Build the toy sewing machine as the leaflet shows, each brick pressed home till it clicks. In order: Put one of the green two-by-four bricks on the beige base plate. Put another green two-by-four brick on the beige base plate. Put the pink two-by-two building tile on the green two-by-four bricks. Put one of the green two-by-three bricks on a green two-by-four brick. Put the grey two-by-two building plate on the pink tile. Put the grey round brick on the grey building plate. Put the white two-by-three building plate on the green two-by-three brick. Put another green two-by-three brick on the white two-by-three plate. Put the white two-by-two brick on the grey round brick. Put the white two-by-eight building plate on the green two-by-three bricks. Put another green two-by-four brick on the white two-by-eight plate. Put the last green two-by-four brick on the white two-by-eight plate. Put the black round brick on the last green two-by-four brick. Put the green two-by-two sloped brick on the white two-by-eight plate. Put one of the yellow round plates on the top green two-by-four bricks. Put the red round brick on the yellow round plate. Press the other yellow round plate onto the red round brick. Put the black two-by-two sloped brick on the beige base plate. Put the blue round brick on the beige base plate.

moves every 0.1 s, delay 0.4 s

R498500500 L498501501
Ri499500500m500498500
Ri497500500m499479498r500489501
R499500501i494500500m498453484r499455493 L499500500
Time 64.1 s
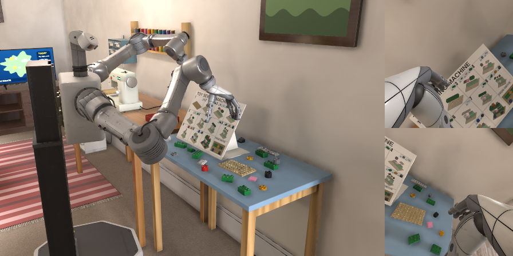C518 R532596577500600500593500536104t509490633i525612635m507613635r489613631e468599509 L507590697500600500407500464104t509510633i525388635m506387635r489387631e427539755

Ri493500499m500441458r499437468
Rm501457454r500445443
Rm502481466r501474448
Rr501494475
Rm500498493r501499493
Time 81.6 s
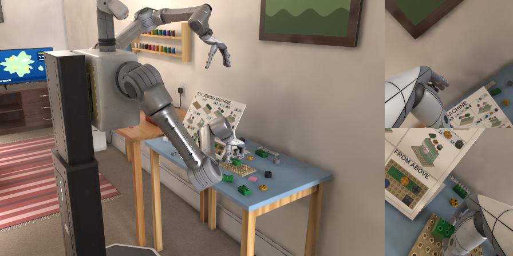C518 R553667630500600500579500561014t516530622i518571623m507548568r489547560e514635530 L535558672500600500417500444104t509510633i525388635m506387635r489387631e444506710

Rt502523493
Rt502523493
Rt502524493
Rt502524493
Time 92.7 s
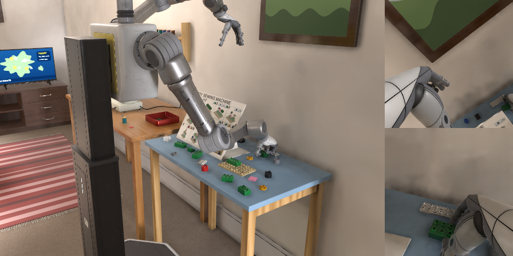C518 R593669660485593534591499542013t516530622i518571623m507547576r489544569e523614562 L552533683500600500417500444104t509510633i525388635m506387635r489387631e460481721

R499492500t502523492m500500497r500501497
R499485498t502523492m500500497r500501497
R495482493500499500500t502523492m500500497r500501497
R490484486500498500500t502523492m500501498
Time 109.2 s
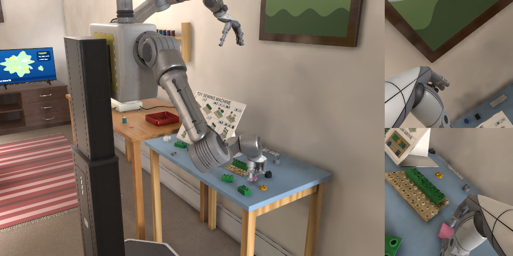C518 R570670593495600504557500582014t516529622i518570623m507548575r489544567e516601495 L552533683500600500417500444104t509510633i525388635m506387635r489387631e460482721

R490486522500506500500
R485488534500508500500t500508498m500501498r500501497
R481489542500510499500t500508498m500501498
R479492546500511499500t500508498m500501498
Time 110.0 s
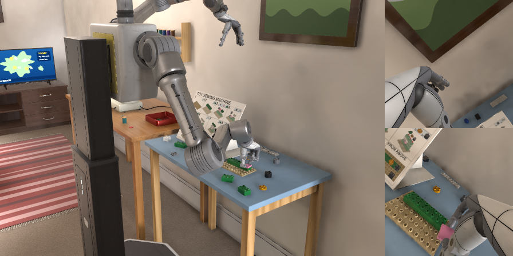C518 R564660608496600505568500573014t516529623i518570624m507548569r489546561e512609505 L552533683500600500417500444104t509510633i525388635m506387635r489387631e460482721

R491502519500505499500t500508497
R495506511t500508498
R498508504t500508498
R499507500t500508498
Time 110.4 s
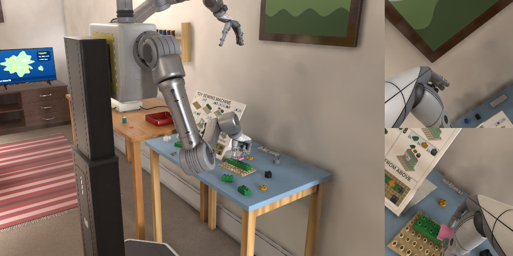C518 R557658623496600505576500564014t516529623i518570624m507549568r489546561e507618521 L552533683500600500417500444104t509510633i525388635m506387635r489387631e460481721

Rt500508498
Rt500508498
Rt500508498
Rt500508498
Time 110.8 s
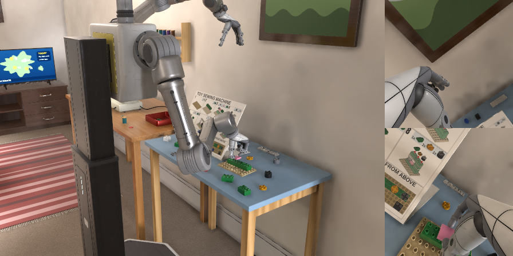C518 R556660627497600505579499562014t516529622i518570624m507549568r489546561e505620528 L552533683500600500417500444104t509510633i525388635m506387635r489387631e460481721

R500502499500501500500t500508498
R500503499500502500500t500508498
R500504500t500508498
R499504500500501500500t500508497
R499504500t500508497
R499504499t500508498
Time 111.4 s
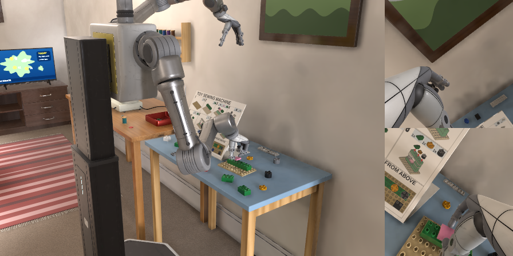C518 R556660627497600505579500561014t516529623i518570624m507549568r489546561e504620528 L552533683500600500417500444104t509510633i525388635m506387635r489387631e460481721

R500504499t500508498
Rt500508498
R499502500t500508498
Rt500508498
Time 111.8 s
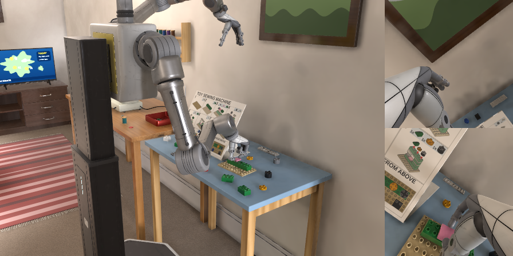C518 R556662627497600505580500560014t516529622i518570624m507549568r489546561e503621528 L552533683500600500417500444104t509510633i525388635m506387635r489387631e460481721

Rt500508498
Rt500508498
Rt500511497i502490496
Rt500518494i503483492m500499501r500500501
Rt501524491i504478488
R499504500t501524491i504477488
R499506500t502525491m500501499r500501499
R499507500t501524491
R499509499t502524492i492479489
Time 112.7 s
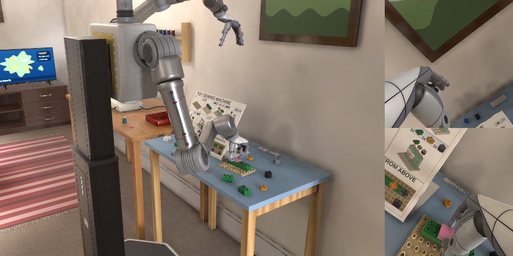C518 R556662627497600505580500560014t516529622i518570624m507548569r489546561e503621528 L552533683500600500417500444104t509510633i525388635m506387635r489387631e460481721

R499510499t503524491
R499511499t504524491i489480489
hold
R499511498t502524491i491481490
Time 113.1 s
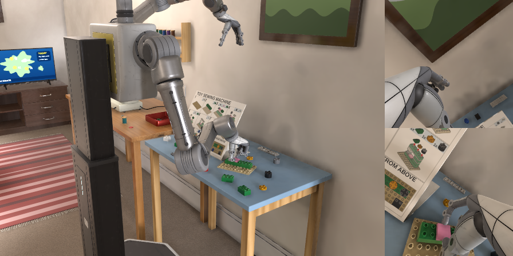C518 R556663628497600505580499560012t516530622i533567623m507549568r489547560e503621529 L552533683500600500417500444104t509510633i525388635m506387635r489387631e460481721

Rt502524492i500476488
Rt502525492
Rt501519495i501482491
R498506499t500506499i489495498
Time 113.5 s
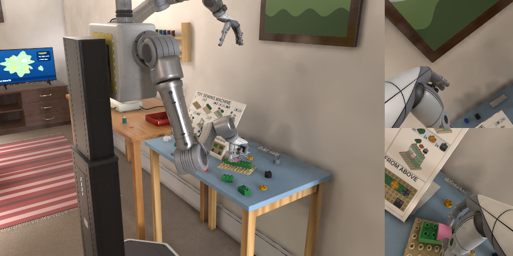C518 R556664628497600506579499561015t516529622i519570624m507549568r489547560e503621529 L551533683500600500417500444104t509510633i525388635m506387635r489387631e460482721

R498503500500499500500t500499500i488503501
R499501500i496502501
R499498500t500499500
R499494499500500500500t500499500i499502500
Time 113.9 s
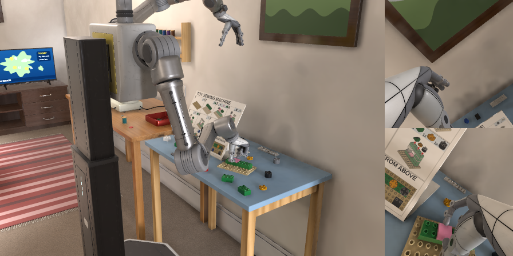C518 R556664628497600506580499560013t516529621i531567623m507549568r489547560e503621529 L552533683500600500417500444104t509510633i525388635m506387635r489387631e461482721

R498490496500498500500t499497500i498504500
R495492488500495499500t499493500i498508499m500499504r500498504
R491496478499491499500t499492501i499509500m500498508r500497507
R487498465499486499500t499495501i499507500m500498508r500497507e510484456
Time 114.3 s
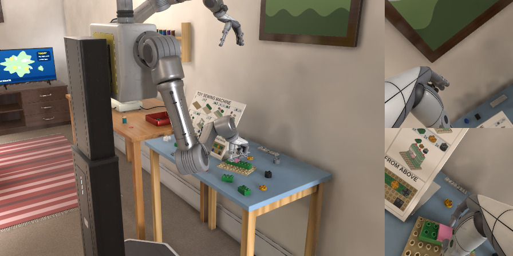C518 R556663628497600506579499561017t516527621i519571624m507549568r489547560e503621528 L552533683500600500417500444104t509510633i525388635m506387635r489387631e460482721

R484498457498483499500m500499507r500499506e513476445
R482498451498481499500m500500505r500500504
R482498451498480499500r500500503
R483498456499482500500
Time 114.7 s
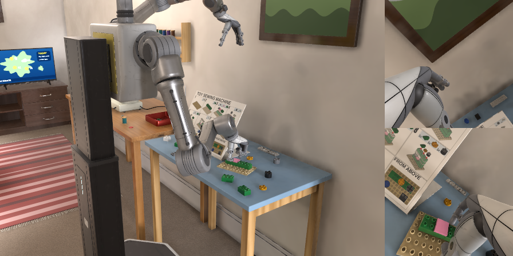C518 R554660622497600505573499568027t515520622i517580623m507547573r489544565e504619522 L552533683500600500417500444104t509510633i525388635m506387635r489387631e460481721

R485498462499484500500
R488500469499487500500
R491501477499490499500
R494505487
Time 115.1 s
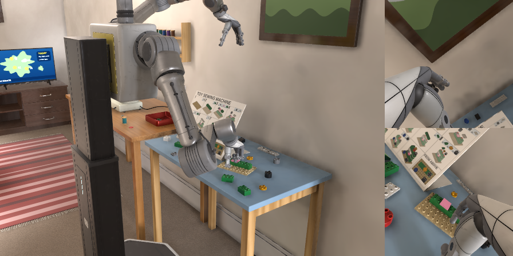C518 R547659603499600501553499585029t515520622i516582624m507547580r489544570e507608499 L552533683500600500417500444104t509510633i525388635m506387635r489387631e460481721

R497508494500497500500
R498507499
hold
R499501500
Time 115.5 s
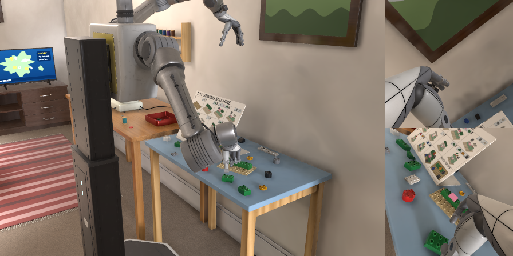C518 R543659591500600500538500593029t515520622i516582624m507547580r489544571e510596485 L552533683500600500417500444104t509510633i525388635m506387635r489387631e460482721

hold
hold
hold
R499507501t500502500i500496500
R499514502499501500500t501504500i501495500
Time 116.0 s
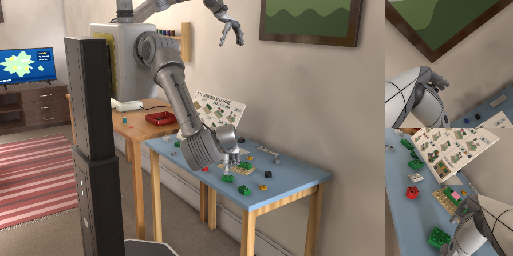C518 R543661590500600500536500593029t515520622i516582624m507547580r489544571e510595484 L552533683500600500417500444104t509510633i525388635m506387635r489387631e460482721

R498518502i501495500
R498517501t501504500i501495500
R498514500t501504500i501495500
R499510500t500504500i500495500
R499506500t501504500i500495500
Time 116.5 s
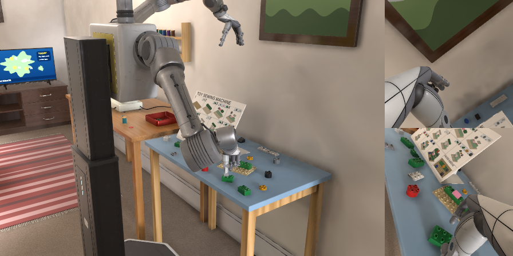C518 R543663590499600500537500593026t515521622i517579624m507547580r489544571e509596485 L552533683500600500417500444104t509510633i525388635m506387635r489387631e460482721

Rt501505500i500495500
Rt500504499i501496499
Rt501513496i502488494m500500497r500500498
Rt502521493i504480490r500500497
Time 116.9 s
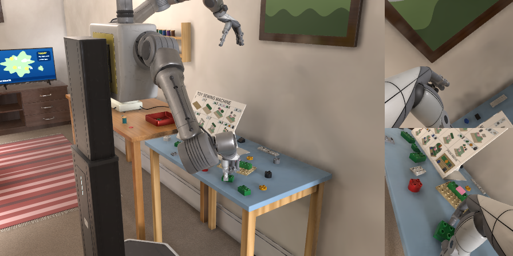C518 R542669591499600500537501593018t516526622i518573624m507547580r489544571e508599487 L552533683500600500417500444104t509510633i525388635m506387635r489387631e460482721

Rt502523492i504479489m500500496r500500497
R499499500t502523493i504479490m500500497r500500497
R499494500t502523493i504478490m500500497r500500497
R500488500500501499500t502523493m500500497r500500497
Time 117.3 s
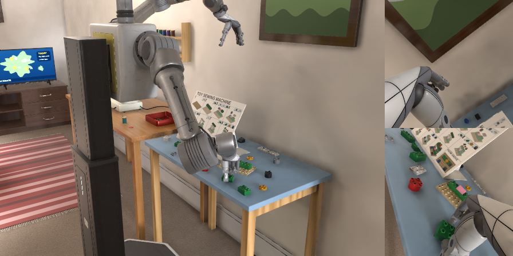C518 R542669591499600500537501593015t516528622i518571623m507547579r489544571e507599487 L552533683500600500417500444104t509510633i525388635m506387635r489387631e460482721

R502487503500502499500t502522493m500500497r500500497
R505490507500505500500t502522493i501478489m500500497r500501497
R511492515500509500500t502522493m500500497r500501497
R517493521500512500500t502522493m500500497
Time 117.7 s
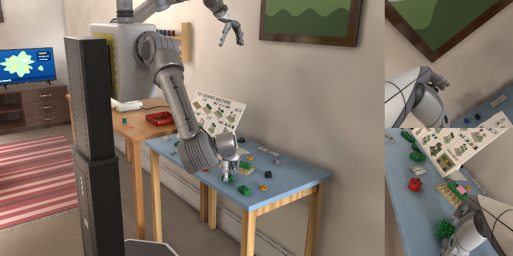C518 R542668591499600500537501593013t516529622i519570623m507547575r489544566e508598486 L552533683500600500417500444104t509510633i525388635m506387635r489387631e460482721

R522492528500515500500t503522493m500501497r500501498
R525490531500517499500t503522493
R526489532500518499500t503522493m500501499r500501499
R525491530500517499500
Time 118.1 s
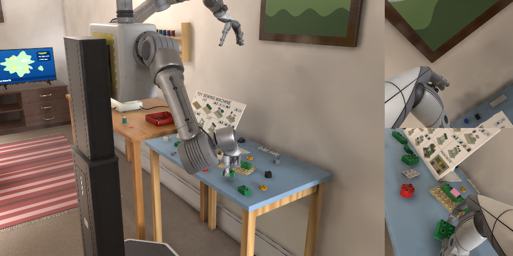C518 R545664593500600500544500590013t516529622i523570623m507547571r489545563e507600489 L552533683500600500417500444104t509510633i525388635m506387635r489387631e460482721

R522492527500516499500
R518494523500513500500
R514497518500510500500
R511500514500508499500
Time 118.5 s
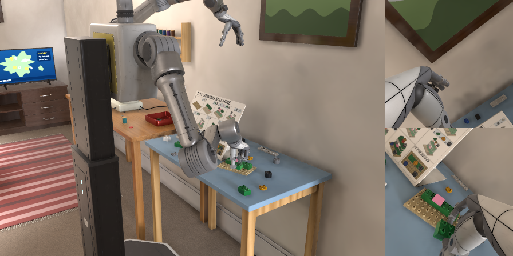C518 R555660605499600500563500578014t516529622i523570623m507548568r489546561e508610503 L552533683500600500417500444104t509510633i525388635m506387635r489387631e460482721

R505505507
R502508503
R499507500
hold
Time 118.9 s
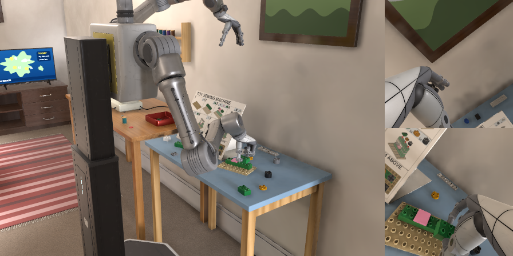C518 R563657615499600500576501565014t516529622i523570623m507548568r489546561e509616518 L552533683500600500417500444104t509510633i525388635m506387635r489387631e460481721

hold
Rt506522493r499501500
Rt506522493
Rt506522493
